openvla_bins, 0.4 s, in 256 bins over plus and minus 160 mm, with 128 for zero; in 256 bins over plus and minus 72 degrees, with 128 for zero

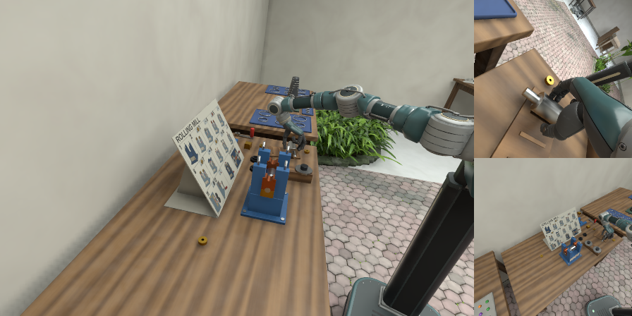R 269 -53 1285, -9 93 36, 100 9 1, 52, tips 15 13 125, 24 80 125, 6 81 125, -9 40 66, -21 39 59. Base. Camera 1362, 8 -87 -49

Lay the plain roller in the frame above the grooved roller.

129 129 128 128 128 128 138 128 128 128 128 128 128 128 128 128 128 128 128 128 128 128 128 128 128
